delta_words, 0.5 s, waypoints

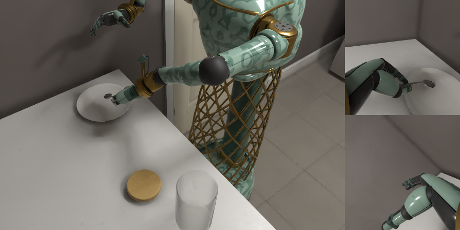R -180 497 810, 18 -11 -98, -98 5 -19, 81, tips 13 -10 103, 18 89 104, 3 90 105. L -180 722 744, -41 75 52, 74 -6 67, 0, tips 15 -32 104, 14 -47 105, 6 -38 52. Camera 825, 0 73 68, 100 0 0

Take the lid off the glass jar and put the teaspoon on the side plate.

R right 0 tipaway 0 L left 42 down 30 away 62 tipaway 5 ccw 1 tipleft 5t500491497i501508497m500500500
